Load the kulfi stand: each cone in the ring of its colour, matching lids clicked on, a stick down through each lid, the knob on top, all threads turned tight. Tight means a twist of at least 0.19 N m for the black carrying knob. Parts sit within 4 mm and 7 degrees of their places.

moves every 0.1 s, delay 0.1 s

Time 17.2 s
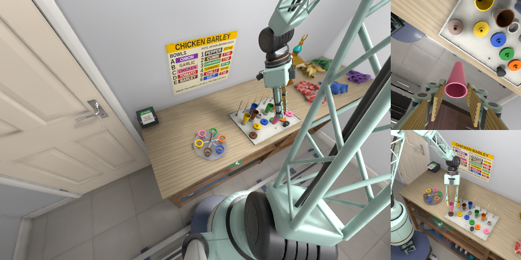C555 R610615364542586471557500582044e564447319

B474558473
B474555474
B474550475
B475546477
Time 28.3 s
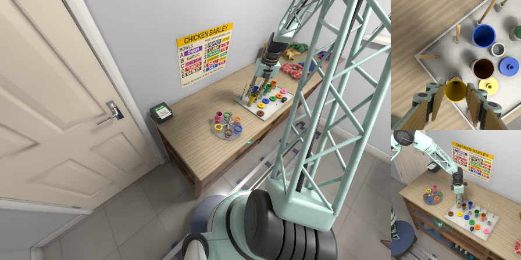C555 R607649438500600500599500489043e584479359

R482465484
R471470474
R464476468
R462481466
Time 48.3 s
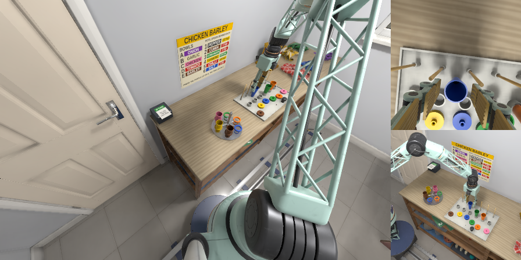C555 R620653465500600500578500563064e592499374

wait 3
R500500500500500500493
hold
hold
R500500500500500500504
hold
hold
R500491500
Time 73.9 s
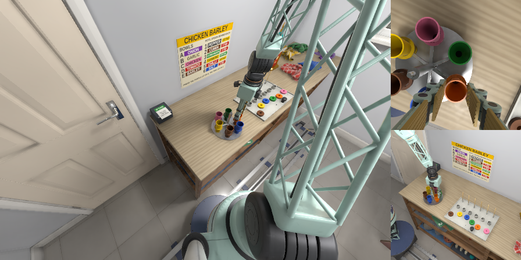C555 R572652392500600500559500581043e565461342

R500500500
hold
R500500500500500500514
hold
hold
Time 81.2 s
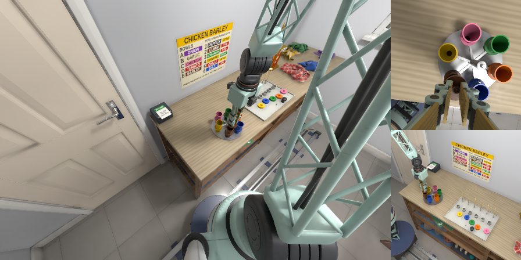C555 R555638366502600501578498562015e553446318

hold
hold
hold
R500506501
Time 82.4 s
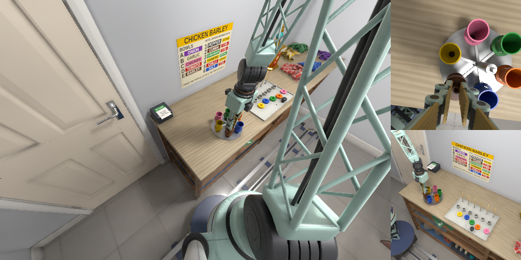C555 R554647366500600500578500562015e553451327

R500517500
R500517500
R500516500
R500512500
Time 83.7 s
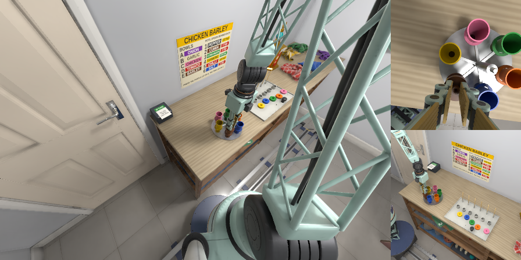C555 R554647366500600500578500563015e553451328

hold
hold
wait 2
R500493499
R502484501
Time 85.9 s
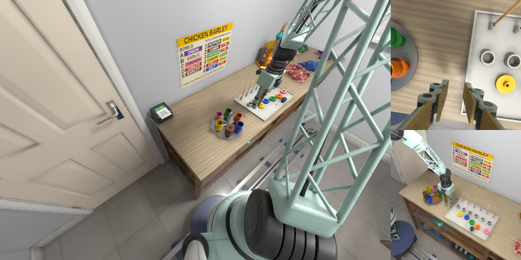C555 R606650415498600499578502563032e586470349

R536514533
R533514532
R529512527
R523511521
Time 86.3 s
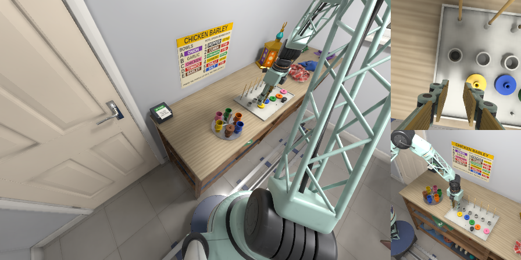C555 R622655429498600498578502563032e595482358

R515509514
R509507509
R504504503
hold
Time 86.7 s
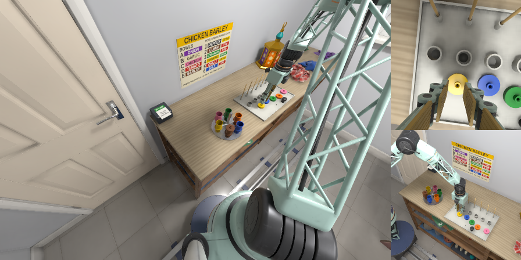C555 R629659435499600499578501563032e600488362

hold
hold
R500506501
R500512501
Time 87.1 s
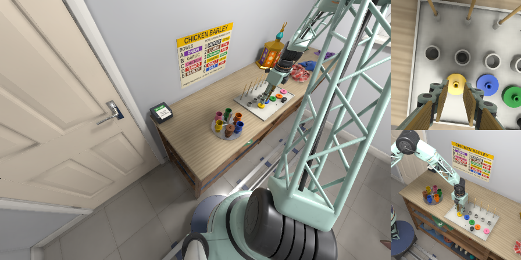C555 R629659436500600500578500563032e600487362

R500516500
R499515500
R499511500
R500508500
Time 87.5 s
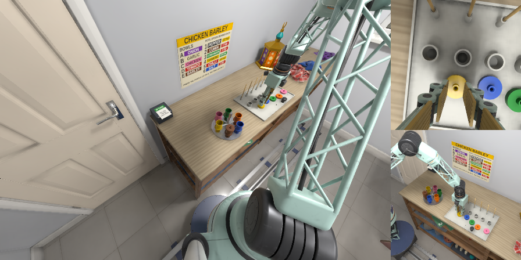C555 R629665436500600500578500563032e601491365

hold
R500501500
hold
R500500500500500500475
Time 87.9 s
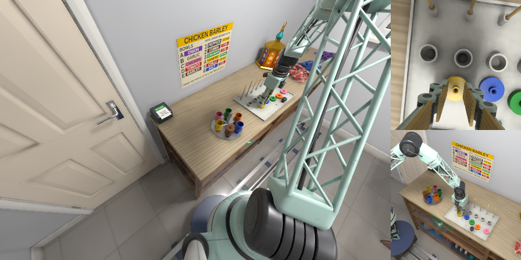C555 R629667436500600500578500563032e601492365

hold
hold
hold
hold
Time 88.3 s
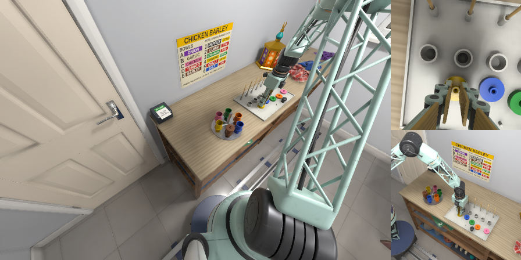C555 R629667436500600500578500563015e601492365

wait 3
R500492500
R499483499
R492472494
R483469489
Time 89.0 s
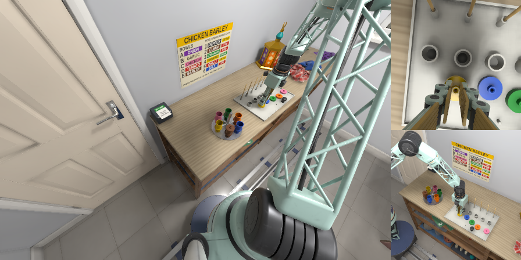C555 R629664436500600500578500563015e600490364

R472469482
R464473477
R459478474
R457482472
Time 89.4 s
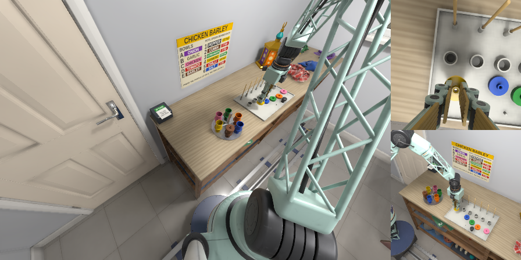C555 R620653430501600502578498563015e592477354

R455486473
R454488473
R453489474
R452490475
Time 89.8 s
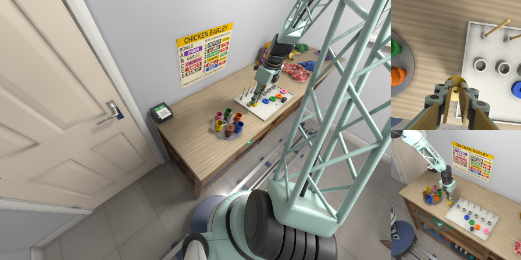C555 R600644417501600502578498563015e580466346

R451492477
R450493479
R449493482
R448493483
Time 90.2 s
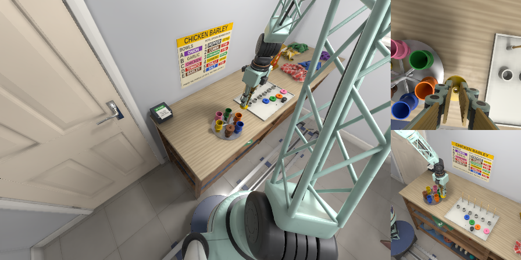C555 R579640407502600502578498563015e567459339

R448494484
R448495483
R450496480
R453496475
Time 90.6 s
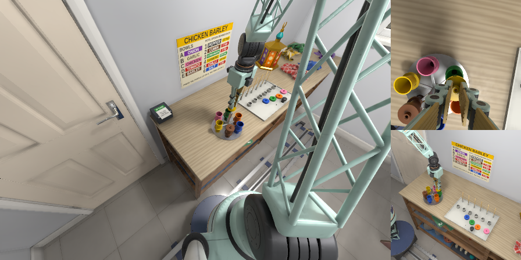C555 R557638399502600501578498563015e554455333

R462498467
R472500461
R484504463
R493507469
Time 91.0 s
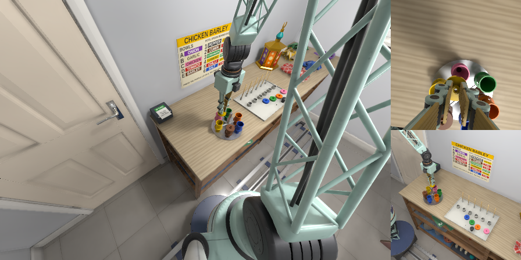C555 R541637386502600502578498563015e545450325

R498508480
R499508489
R500506497
hold
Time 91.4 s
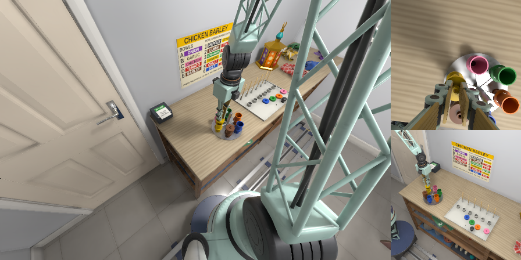C555 R539639377500600501578499563015e544449324

R500500500
hold
R500501500
R500505500
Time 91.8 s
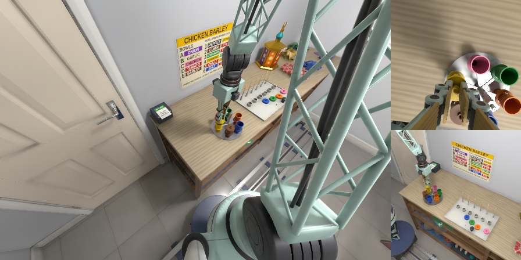C555 R539640376500600500578500563015e544450324

R499510501
R499511501
R500510500
R500508500
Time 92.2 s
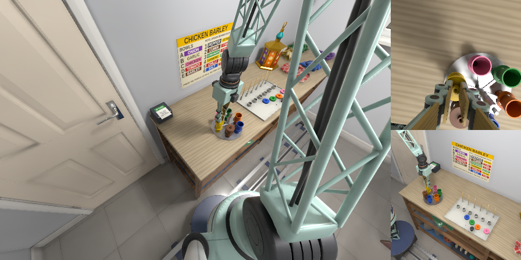C555 R538644376500600500578500563015e544451328

R500508500
R500509499
R500511500
R500514500
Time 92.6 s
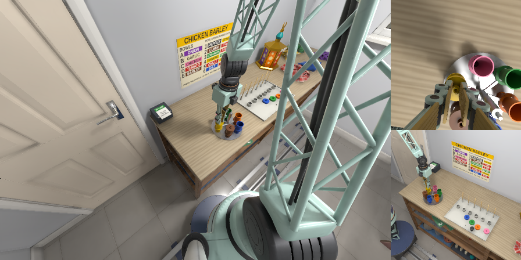C555 R538647376500600500578500563015e543453331

R500517500
R500517499
hold
R500511500
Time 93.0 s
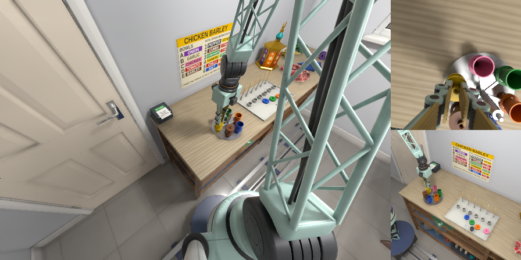C555 R538648377500600500578500563015e543454332

R500507500
R500503500
R500501499
hold
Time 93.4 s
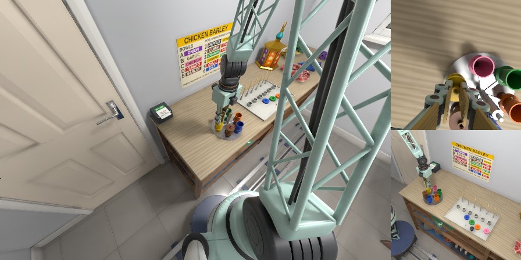C555 R538647377500600500578500563015e543454332

R500501500
hold
hold
R500500500500500500513
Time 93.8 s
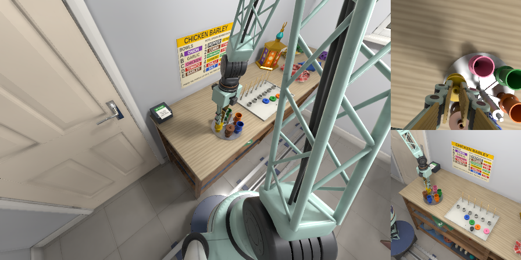C555 R538648376500600500578500563015e543454332

R500499500
hold
hold
hold
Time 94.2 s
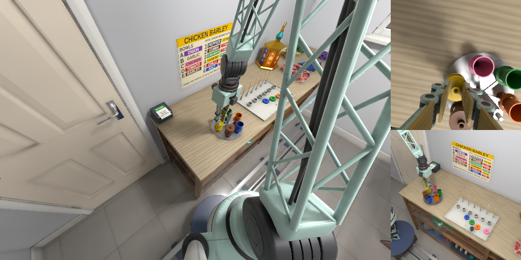C555 R538647376500600500578500563028e543454331

hold
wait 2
R500492499
R501482500
R503470501
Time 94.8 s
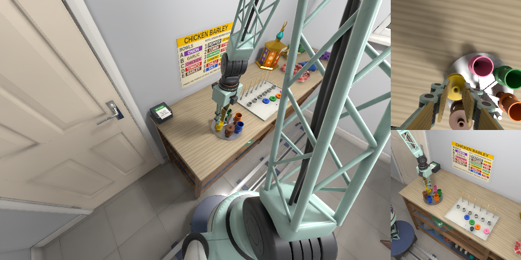C555 R538645376500600500578500563028e543453330

R506463505
R515459511
R525461518499500500504
R535473525
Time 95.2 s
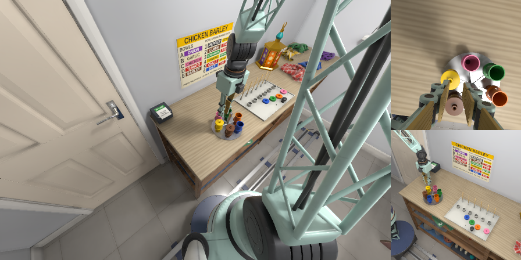C555 R543629380500600501578500563028e547446317

R541485529
R544496531
R546502531
R545508531
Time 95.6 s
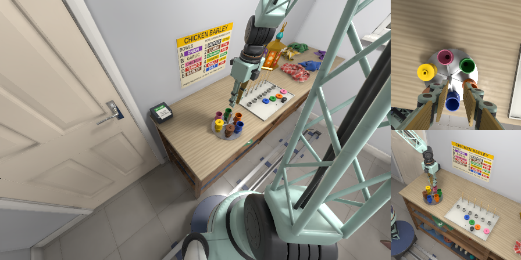C555 R560623392498600499578502563032e556446317

R545512531
R545514531
R544516530
R543518530
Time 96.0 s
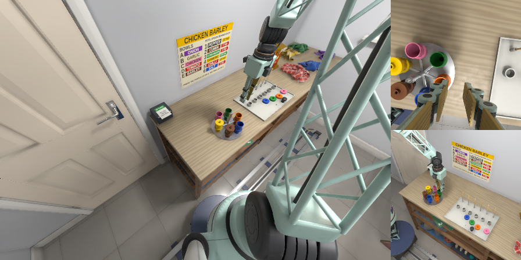C555 R579628405498600498578502563032e566452329

R543520530
R544521530
R543521529
R543521530
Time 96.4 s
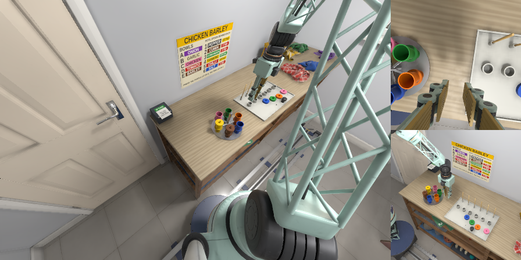C555 R597635417498600498578502563032e577462341

R543521529
R543521530
R543522529
R543522529
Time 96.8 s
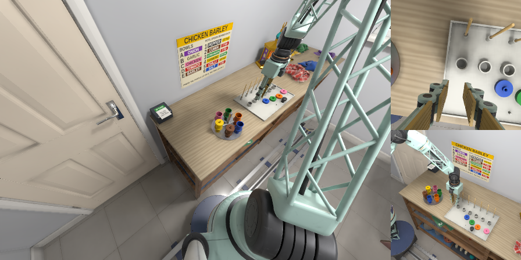C555 R615644430498600498578502563032e588473352

R543522529
R541522528
R539522527
R532519522
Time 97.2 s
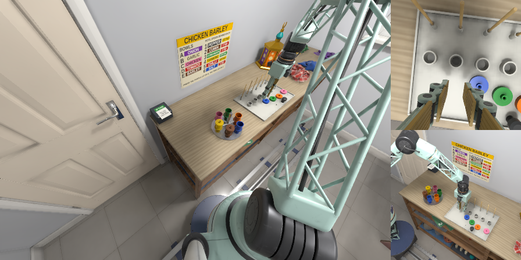C555 R632652442498600498578503563032e599487361

R526516518
R517512512
R511510507
R505506503
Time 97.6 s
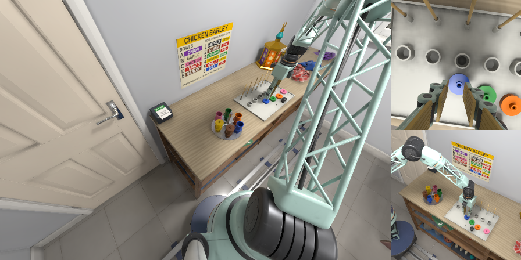C555 R642658448499600498578502563032e606497367

R502502501
hold
hold
R500506500
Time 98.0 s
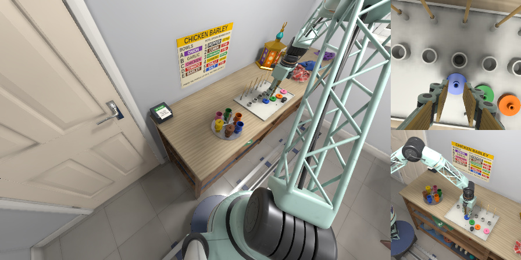C555 R643659449500600500578500563032e607498367

R500512501
R500516501
R500515500
R500512500
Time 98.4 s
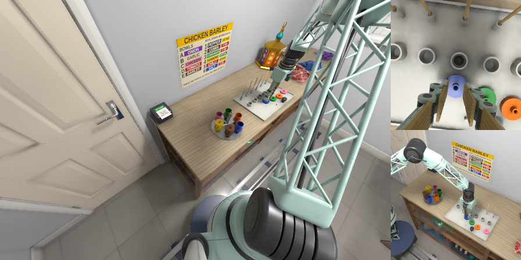C555 R643664449500600500578500563032e607500369

R500508500
R500504500
R500501500
hold
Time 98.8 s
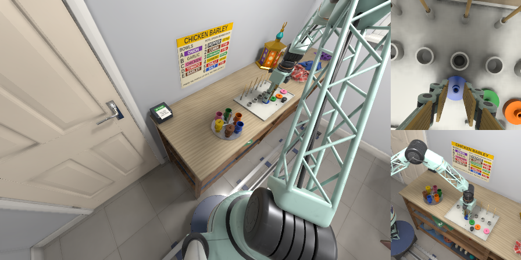C555 R643667449500600500578500563032e608502370

R500500500500500500475
hold
hold
hold
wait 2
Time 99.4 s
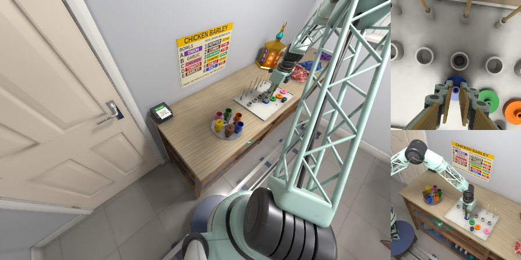C555 R643667449500600500578500563015e608502370

hold
hold
R500491500
R499482499500501500500
R493474492
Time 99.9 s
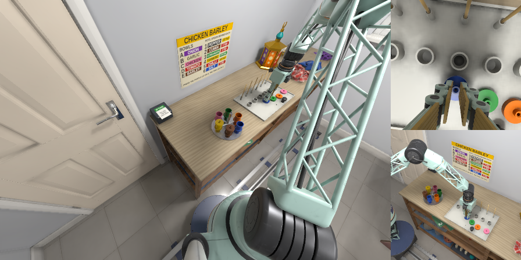C555 R643666449500600500578500563015e608502370

R485473484500500500500
R474475474
R467478467
R464484463
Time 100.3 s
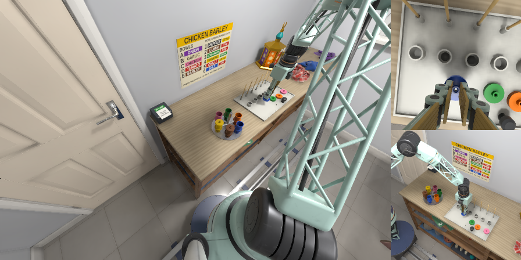C555 R635654441501600502578498562015e602490363

R463486462
R463488462
R462488461
R462489461
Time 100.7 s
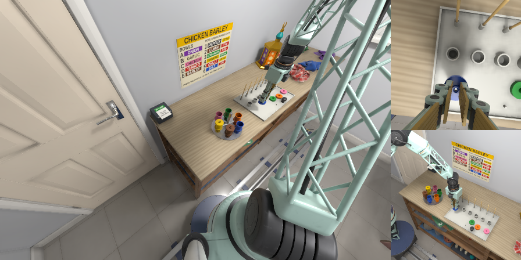C555 R619648425501600502578498562015e593475352

R463490461
R463491462
R463491461
R462491462
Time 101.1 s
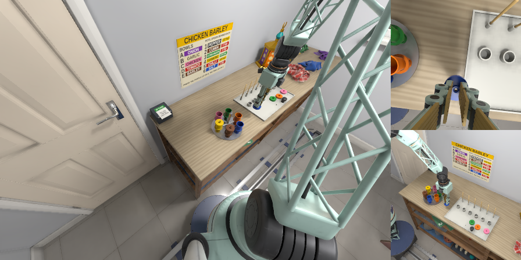C555 R603644408501600502578498562015e583464342

R462491461
R462492461
R463493462
R464495462
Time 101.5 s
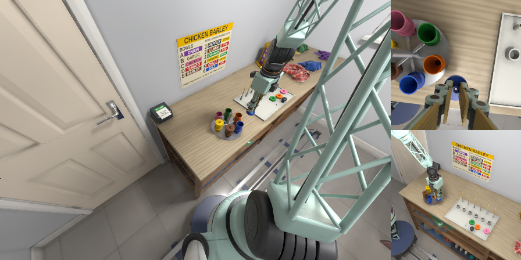C555 R587640391502600502578498562015e574455332

R465496464
R471499470
R477501476
R485504485
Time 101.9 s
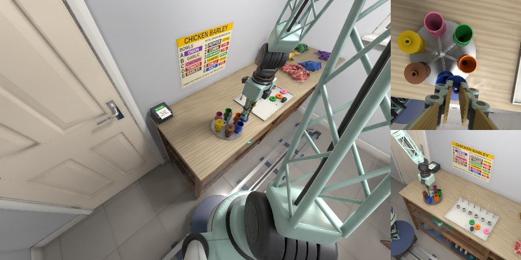C555 R575639379502600502578498562015e565449324

R491505492
R496505497
hold
hold
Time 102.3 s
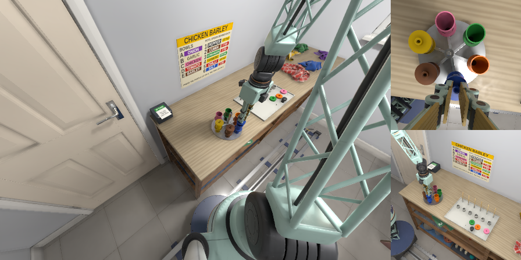C555 R570640374500600500578500562015e563449323

hold
R500505499
R500510499
R501512500
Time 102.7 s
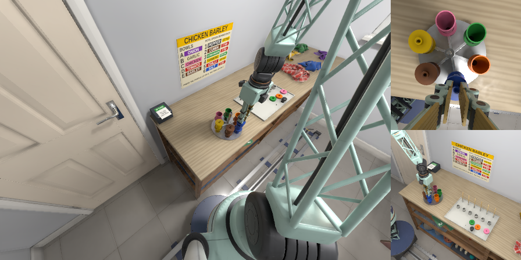C555 R570642374500600500578500562015e564450324

R501510500
R500508500
R499508500
R500509500
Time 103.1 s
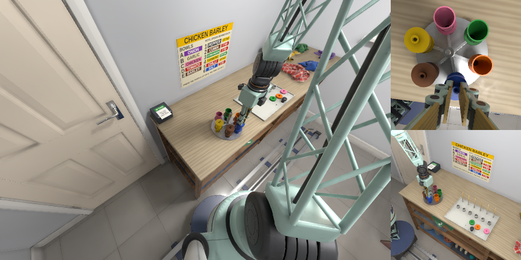C555 R571646374500600500578500562014e564452329

R500511501
R500514500
R500517500
R500517500
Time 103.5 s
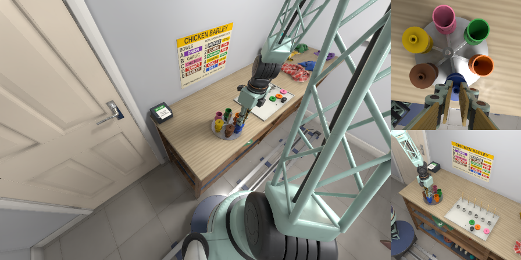C555 R571648374500600500578500562015e565453331

R500515500
R500511500
R500507499
R500504499
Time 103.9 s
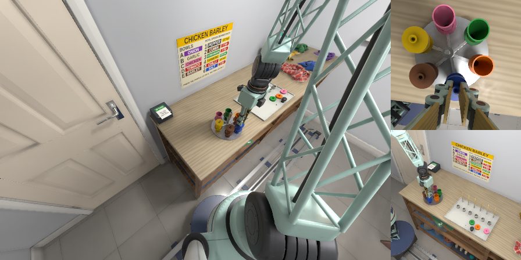C555 R571648374500600500578500562014e565453331

R500501500
R500501500
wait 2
R500500500500500500513
R500499500
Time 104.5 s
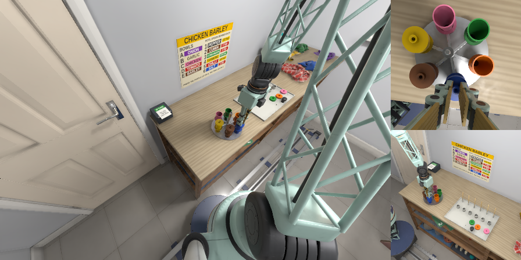C555 R571648374500600500578500562014e565453330

hold
hold
hold
hold
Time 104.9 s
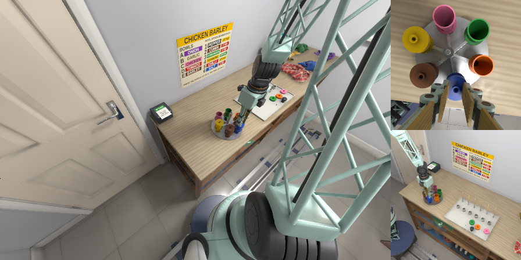C555 R571647374500600500578500562028e564453330

R500500500
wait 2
R500491500
R502483502
R511479510
R523483521500500500505
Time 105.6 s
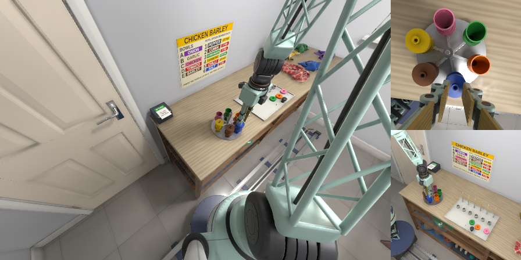C555 R571642375500600500578500562028e564451327

R533491530
R538498534
R540504537
R541506537500500499500
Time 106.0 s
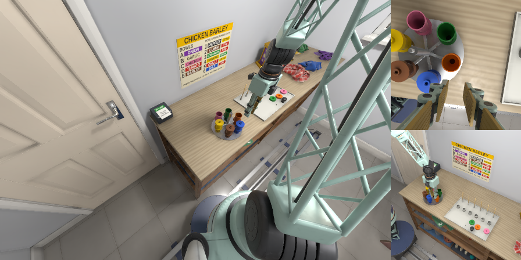C555 R585639387499600500578501563033e571452327

R541507537
R541509538
R541510538
R541511537
